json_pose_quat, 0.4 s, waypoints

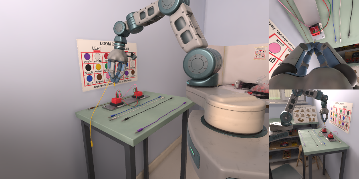R 522 -314 1010, 20 7 -98, 9 99 10, 0, tips 0 -9 161, 10 0 162, 0 11 160, -11 0 161. Base. Camera 239 434 1120, 22 -95 -22, -98 -22 -4
{"arm": {"position": [0.522, -0.314, 1.010], "rotation": [0.097, 0.052, 0.993, 0.043], "gripper": 0.000, "thumb": [0.000, -0.009, 0.161], "index": [0.010, 0.000, 0.162], "middle": [0.000, 0.011, 0.160], "ring": [-0.011, 0.000, 0.161]}, "base": [0.000, 0.000, 0.000]}

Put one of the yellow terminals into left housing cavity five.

{"arm": {"position": [0.523, -0.311, 0.988], "rotation": [0.078, 0.049, 0.996, 0.002], "thumb": [0.000, 0.007, 0.152], "index": [-0.011, 0.000, 0.149], "middle": [0.000, -0.008, 0.150], "ring": [0.010, 0.000, 0.150]}, "base": [0.000, 0.000, -0.001]}
